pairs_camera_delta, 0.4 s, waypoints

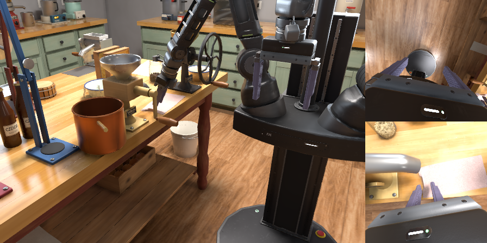R -109 -89 1330, -33 74 58, 40 -45 80, 29. L 240 -56 741, 0 89 45, -86 -22 45, 110. Camera 1427, 0 -89 -45

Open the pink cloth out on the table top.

R: position x=+20 y=+3 z=-9 rotation rx=-0.3 ry=-15.9 rz=-22.3 grip=+12 | L: position x=-1 y=+0 z=+1 rotation rx=+0.0 ry=+0.0 rz=+0.1
